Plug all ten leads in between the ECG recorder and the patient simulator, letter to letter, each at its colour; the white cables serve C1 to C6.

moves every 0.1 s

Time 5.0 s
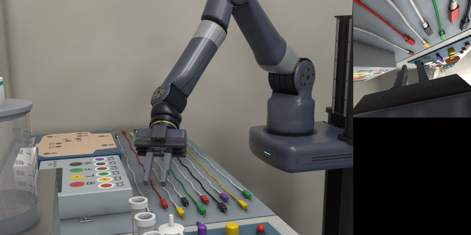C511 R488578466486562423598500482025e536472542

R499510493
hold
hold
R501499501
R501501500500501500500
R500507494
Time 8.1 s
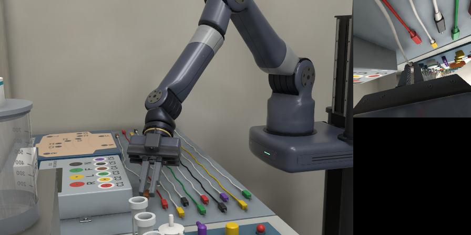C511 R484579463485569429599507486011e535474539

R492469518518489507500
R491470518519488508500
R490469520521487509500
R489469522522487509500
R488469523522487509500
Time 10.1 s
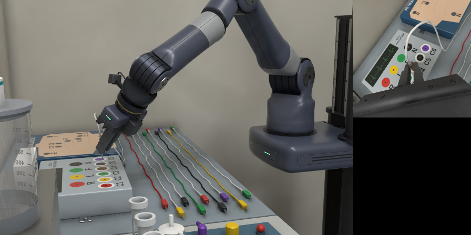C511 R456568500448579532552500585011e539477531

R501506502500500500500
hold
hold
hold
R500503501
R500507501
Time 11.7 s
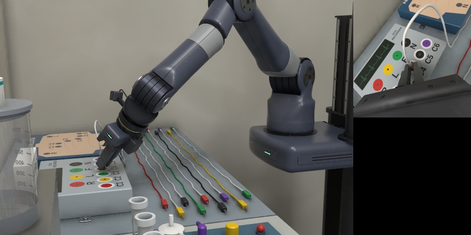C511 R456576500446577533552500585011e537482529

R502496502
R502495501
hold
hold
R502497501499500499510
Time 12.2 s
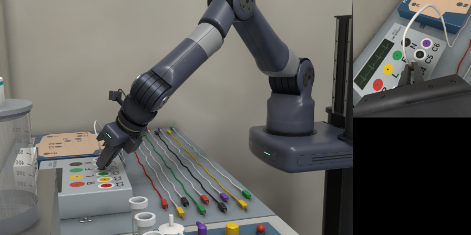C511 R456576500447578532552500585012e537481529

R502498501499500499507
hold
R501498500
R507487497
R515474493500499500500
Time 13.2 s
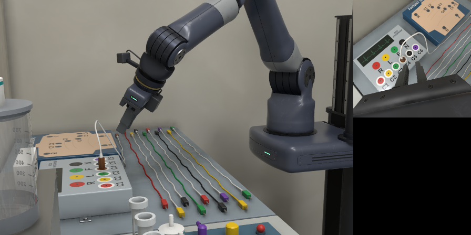C511 R469554505454583532527478594021e547466537

R502493550513480485500
R497499553513480484500
R495502553513480484500
R494503554513480485500
R495504552513480485500
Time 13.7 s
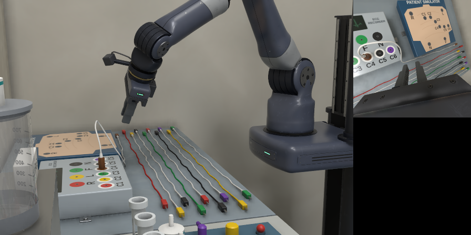C511 R466555534466586538481454587021e546460551

R495504553513479485500
R494503553513479485500
R494503554513480485500
R495504552513480485500
R495504553513480485500
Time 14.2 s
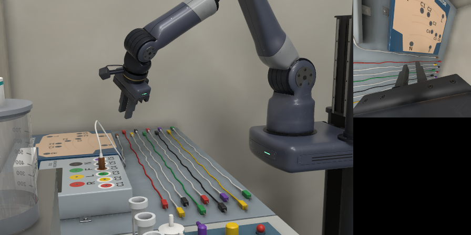C511 R463557562474584547437448558021e542459561

R494503552513480485500
R494505552513480485500
R494506551513480485500
R493508551513479485500
R493511551513479485500
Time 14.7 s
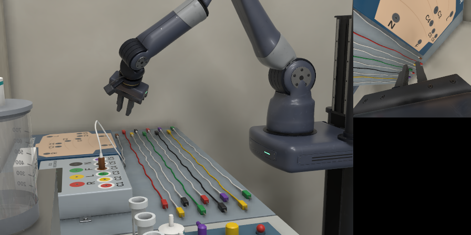C511 R459561591477578558409462516021e537461569

R492515551513480485500
R491518549513480486500
R490521546513479486500
R490524543513480486500
R490527538512482487500
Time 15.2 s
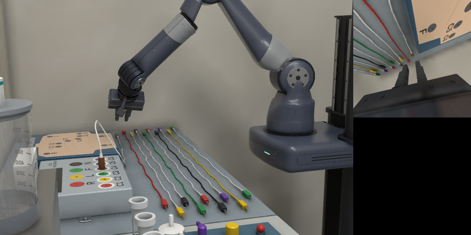C511 R454573616474570567404490474021e527468578

R490528532509485489500
R491524524505491494500
R494519518503496498500
R497510510
R500503503
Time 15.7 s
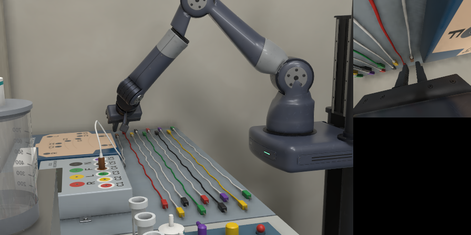C511 R450583627472567569407501462021e518477584

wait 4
R500499499
hold
hold
hold
R499505507500499500500
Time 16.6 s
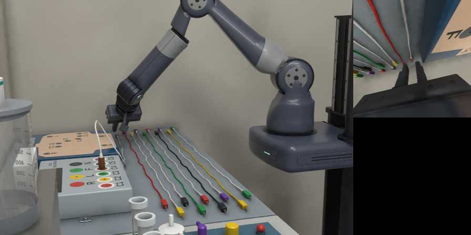C511 R450583626472567569407500462021e518477584

R496510513
R495513515500499500500
R496512513
R497510509
R498506505
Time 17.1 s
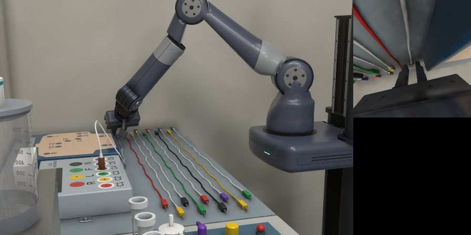C511 R447590633471567569408501461021e514482588

R500503502
hold
R501500501
R501500501500499500479
hold
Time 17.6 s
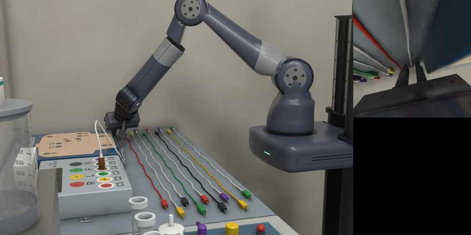C511 R447591633470567568408500460015e514483588

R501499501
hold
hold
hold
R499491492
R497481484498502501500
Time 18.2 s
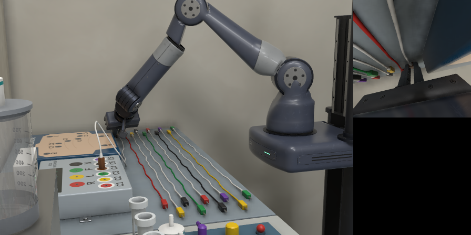C511 R447589632471567568408501460011e515482588

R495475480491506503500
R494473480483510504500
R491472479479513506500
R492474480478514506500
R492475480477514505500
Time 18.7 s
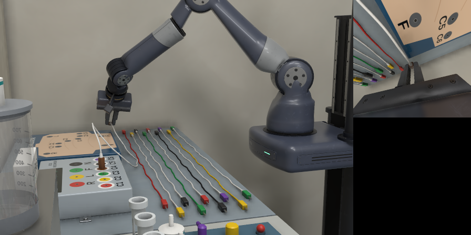C511 R443575621476582551403484481012e522473586

R492476480477514505500
R491477480478514506500
R490478479477514506500
R489480480477513506500
R489482480477514506500
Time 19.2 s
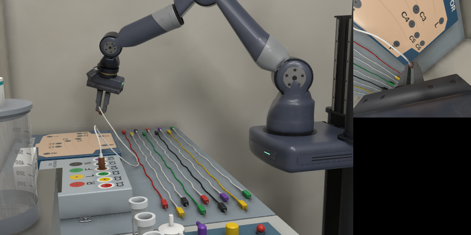C511 R437563610476595519405473516011e526469589

R488485480478514506500
R487487480478514506500
R486490480477514506500
R485493480477514506500
R485498481478514506500
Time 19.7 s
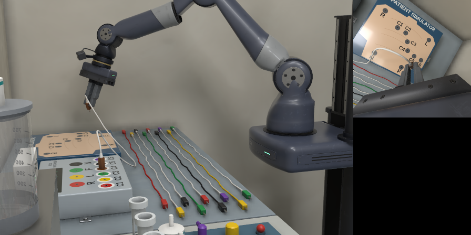C511 R429557599466593486417478552011e526469593

R486503481478513506500
R488509483477513506500
R490515487478513506500
R493522493482512505500
R496526497486509504500
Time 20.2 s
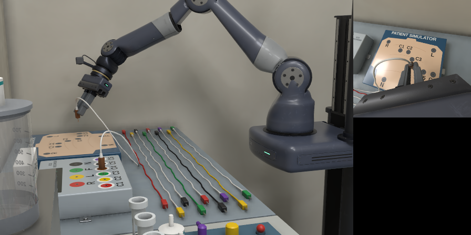C511 R423564591451578462435496576011e522474597

R499524499492505502500
R501519500
R501511500
hold
hold
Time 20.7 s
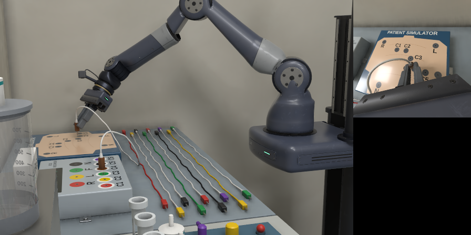C511 R422573591448575459438500579011e519479599

hold
hold
R501503500
R502507500
R502509501
R501509501
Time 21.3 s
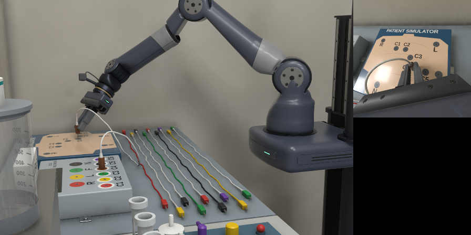C511 R422576591448575459438500578011e518480599

R501511500
R501513500
R501513500
R501514500
hold
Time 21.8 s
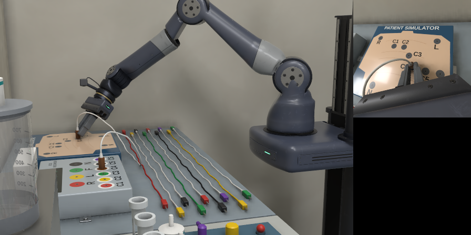C511 R422579591447573458438500578011e516482600

R501510500
R501504500
R500497500
R501496500501500499500
hold
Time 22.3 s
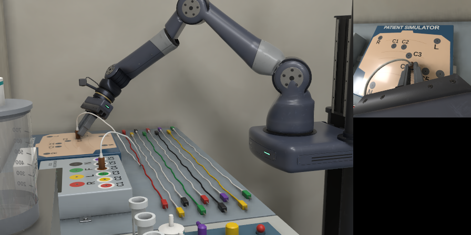C511 R422579591448575459438500578011e517482599

hold
R501497500500500501510
R501498500500500501507
hold
R503498501
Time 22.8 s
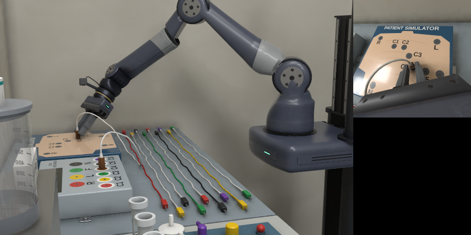C511 R422579591447574459438499578018e517482599

R508489506
R514479511501499499500
R519473514508496497500
R521471516516492495500
R522474516520489493503
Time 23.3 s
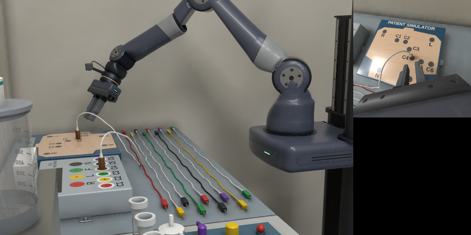C511 R431567598454583467432491572019e525472599

R521478517522488491500
R522481520524488491500
R522484521524488491500
R523489523524487491500
R523493525524487492500
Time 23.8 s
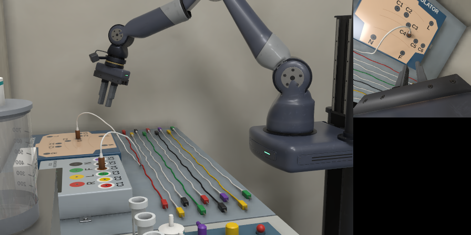C511 R442558609473596499415477546021e532464594

R523499525524487492500
R522503526524487491500
R519509526524488491500
R517513526524488492500
R513517525523488492500
